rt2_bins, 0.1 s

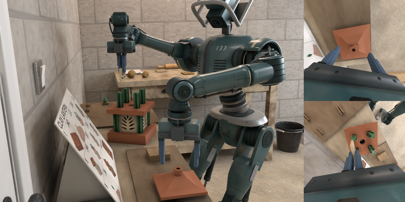R 477 -171 299, 0 -1 -100, -66 75 -1, 5. L 590 351 103, 1 0 -100, -68 73 -1, 84. Base. Camera 1089 965 479, -54 -81 -24, -83 56 -3

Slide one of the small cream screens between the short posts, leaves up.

0 129 129 124 128 128 128 242 128 128 128 128 128 128 59 128 128 128
